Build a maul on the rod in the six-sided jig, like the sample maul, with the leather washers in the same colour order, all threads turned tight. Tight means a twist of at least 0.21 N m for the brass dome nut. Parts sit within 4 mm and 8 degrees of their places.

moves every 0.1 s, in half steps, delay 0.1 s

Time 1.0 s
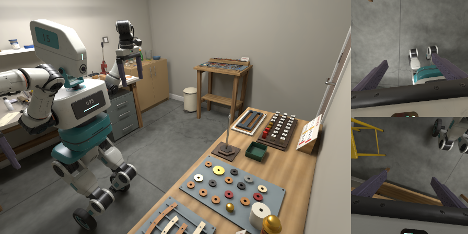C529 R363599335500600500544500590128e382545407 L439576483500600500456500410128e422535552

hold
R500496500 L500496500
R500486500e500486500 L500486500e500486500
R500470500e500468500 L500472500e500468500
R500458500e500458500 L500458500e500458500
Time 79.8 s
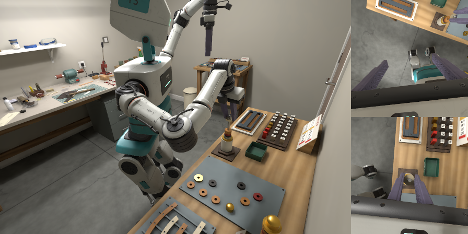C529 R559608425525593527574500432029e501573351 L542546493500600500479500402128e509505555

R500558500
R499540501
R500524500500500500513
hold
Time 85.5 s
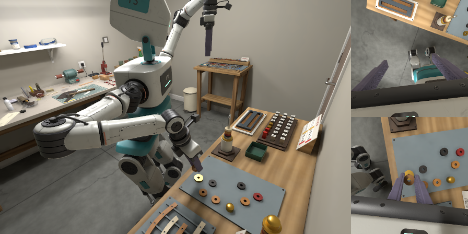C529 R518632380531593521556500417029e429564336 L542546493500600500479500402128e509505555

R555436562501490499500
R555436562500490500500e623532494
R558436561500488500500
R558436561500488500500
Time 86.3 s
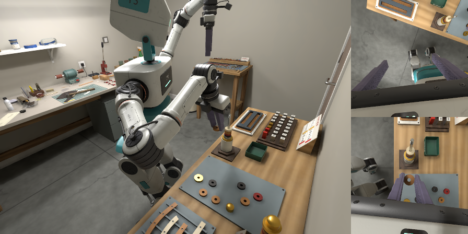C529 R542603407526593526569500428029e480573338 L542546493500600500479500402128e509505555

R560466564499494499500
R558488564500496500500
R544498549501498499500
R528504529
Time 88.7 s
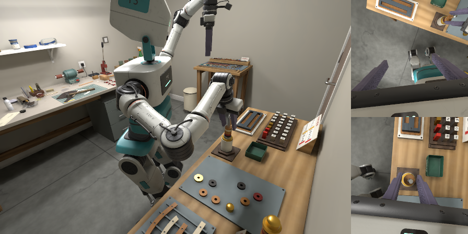C529 R559617425526593528573500432042e499580350 L542546493500600500479500402128e509505555

hold
R491498492
R482496481
R473494461500502500500
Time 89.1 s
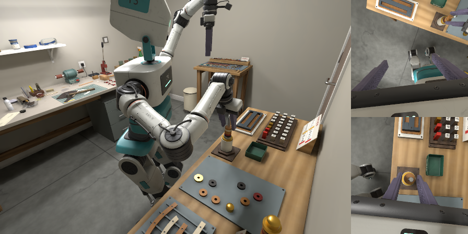C529 R558617424526593528573500432042e498580350 L542546493500600500479500402128e509505555

R472498444500504500500e448492465
R485514431500508500500e439496463
R501530422500512500500
R512540416501514501500
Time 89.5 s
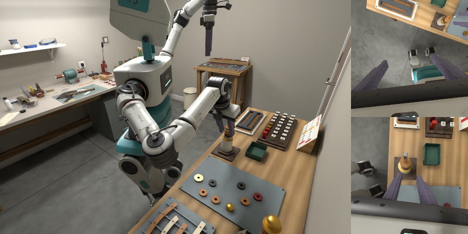C529 R554620409527593526569500428042e484580341 L542546493500600500479500402128e509505555

R518542413500514500500
R518544413499514501500
R517544414499516501500
R517544414499516499500
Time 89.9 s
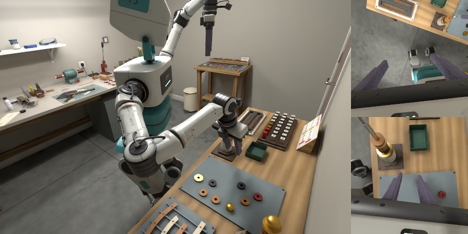C529 R557628392529593524562501422042e476581338 L542546493500600500479500402128e509505555

R517544414499516499500
R513544422500514500500
R510546436500510500500
R507538457
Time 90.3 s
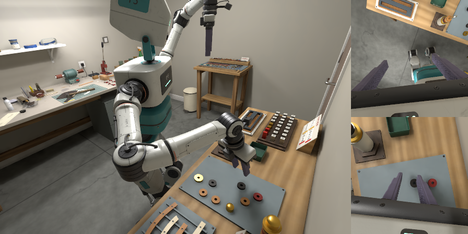C529 R560638374531593520553501415042e469583336 L542546493500600500479500402128e509505555

R503526479499502499500
R500514492
hold
R500500500
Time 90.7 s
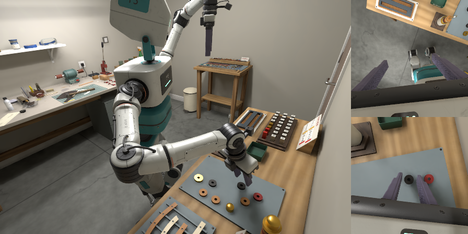C529 R561643370532593520552500415042e467584335 L542546493500600500479500402128e509505555

hold
R501502501
R501512501
R500522500
R500528500
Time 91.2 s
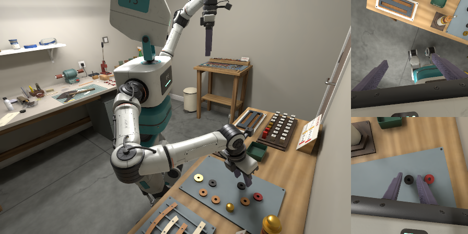C529 R561646370532593519552500415042e467584336 L542546493500600500479500402128e509505555

R500530500
R500522500
R500514500
hold
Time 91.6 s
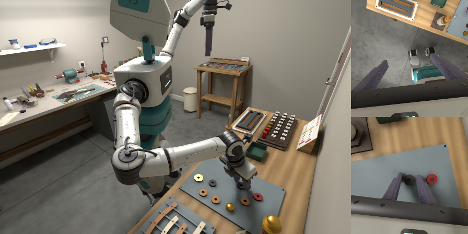C529 R561650370532593519552500415042e467586336 L542546493500600500479500402128e509505555

hold
R500500500500500500460
R500500500500500500460
R500500500500500500460
hold
R500500500500500500462
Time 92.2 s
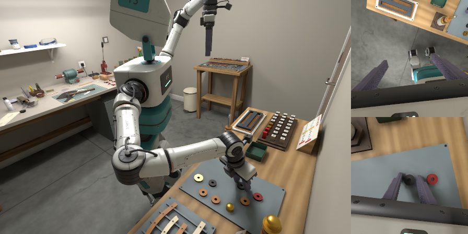C529 R561651370532593519552500415031e467586336 L542546493500600500479500402128e509505555

hold
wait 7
R500486500
R501468501
R499444510500498500500
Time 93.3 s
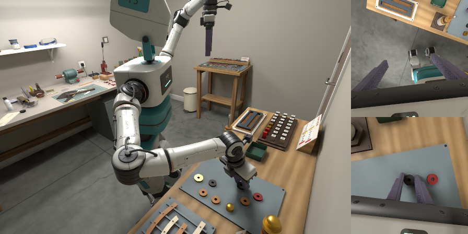C529 R561649370532593519552500415031e467585336 L542546493500600500479500402128e509505555

R498424523500496500500
R499416543500492500500
R498418561501488501500e531482504
R497422568501488501500e541476508
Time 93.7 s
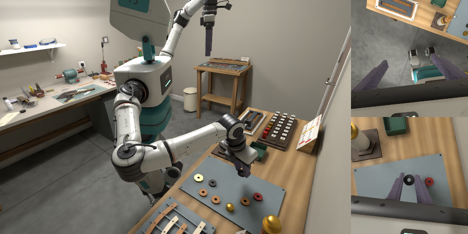C529 R561635375532593520555500416031e469582336 L542546493500600500479500402128e509505555

R497424571500486500500e544480511
R497426571500486500500
R499424572500486500500
R499424572500486500500
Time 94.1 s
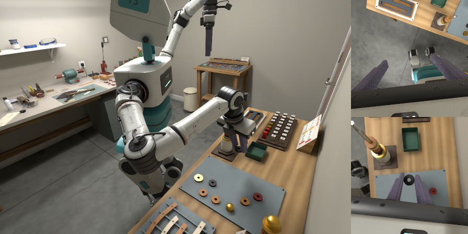C529 R560618390530593523563500422031e479578338 L542546493500600500479500402128e509505555

R496424572501486501500
R497428574501488501500
R497436577500488500500
R498458582500492500500
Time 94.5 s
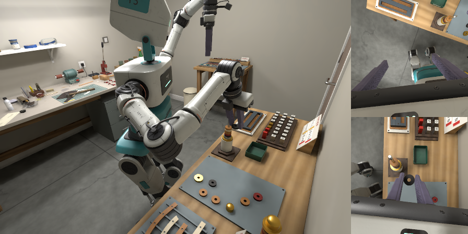C529 R559601406527593526570500429031e492572344 L542546493500600500479500402128e509505555

R498480582500496500500
R498496564
R499504540
R499512518
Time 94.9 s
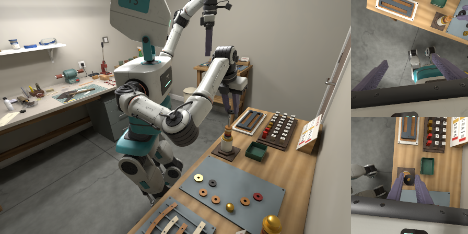C529 R559595423525593527573500432031e503568352 L542546493500600500479500402128e509505555

R502520504
R500522500
R500520500
R500512500
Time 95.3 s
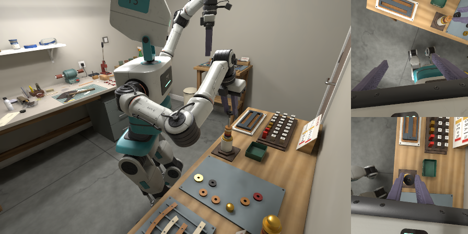C529 R559599425525593527573500432031e503570352 L542546493500600500479500402128e509505555

hold
hold
R500508500
R500520500
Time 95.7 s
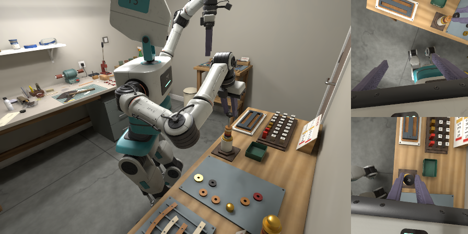C529 R559600425526593527573500432031e503571352 L542546493500600500479500402128e509505555

R500538500
R500552500
R500554500
R500544500
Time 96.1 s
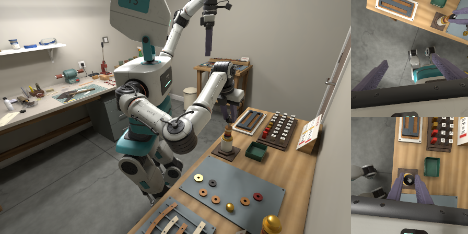C529 R559611425525593527573500432031e501576351 L542546493500600500479500402128e509505555

R500532500
R500520500500500500511
R500508500
hold
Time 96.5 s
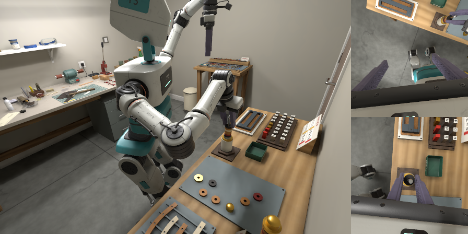C529 R559616425525593527573500432032e500579350 L542546493500600500479500402128e509505555

hold
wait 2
R493496490
R481494480
R466494460500502500500
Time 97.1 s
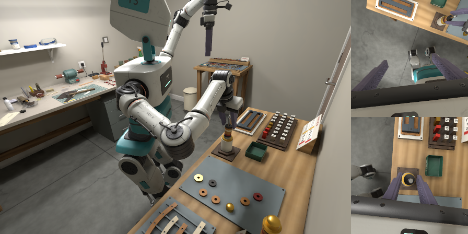C529 R558615425525593527573500432042e499579350 L542546493500600500479500402128e509505555

R455500442500508500500
R452514428500518500500
R455528422501526501500
R456536418501530501500
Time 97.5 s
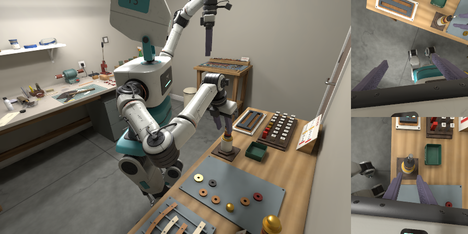C529 R550616413528593525568499427042e486579341 L542546493500600500479500402128e509505555

R457538420500532500500
R457540420499532501500
R457538420499532501500
R457538417500532500500
